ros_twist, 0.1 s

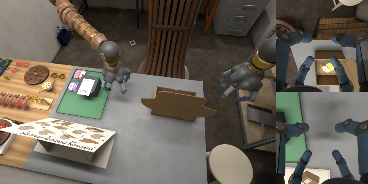R 603 -276 115, -5 -5 -100, 71 70 -7, 88, tips 0 -54 179, 54 0 179, 0 54 179, -54 0 179. L 610 321 198, 0 0 -100, 73 68 0, 71, tips 0 45 179, 45 0 179, 0 -45 179, -45 -1 179. Base. Camera 1058 -45 862, -49 -12 -86, -18 98 -4

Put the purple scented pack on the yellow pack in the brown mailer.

right_twist: {linear: {x: -0.020, y: -0.231, z: -0.004}, angular: {x: -0.09, y: 0.06, z: 0.01}}
right_gripper: {position: 0.088}
right_thumb: {thumb_x: 0.000, thumb_y: 0.000, thumb_z: 0.000}
right_index: {index_x: 0.000, index_y: 0.000, index_z: 0.000}
right_middle: {middle_x: 0.000, middle_y: 0.000, middle_z: 0.000}
right_ring: {ring_x: 0.000, ring_y: 0.000, ring_z: 0.000}
left_twist: {linear: {x: 0.000, y: 0.000, z: 0.000}, angular: {x: 0.00, y: 0.00, z: 0.00}}
left_gripper: {position: 0.071}
left_thumb: {thumb_x: 0.000, thumb_y: 0.000, thumb_z: 0.000}
left_index: {index_x: 0.000, index_y: 0.000, index_z: 0.000}
left_middle: {middle_x: 0.000, middle_y: 0.000, middle_z: 0.000}
left_ring: {ring_x: 0.000, ring_y: 0.000, ring_z: 0.000}
cmd_vel: {linear: {x: 0.000, y: 0.000}, angular: {z: 0.00}}
